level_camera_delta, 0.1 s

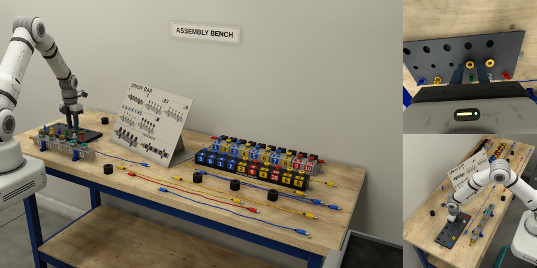R -616 694 1786, 0 100 -1, 88 0 -48, 31. Base. Camera 741, 1 38 93, 100 -1 0

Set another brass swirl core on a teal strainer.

R501513500 B500500500
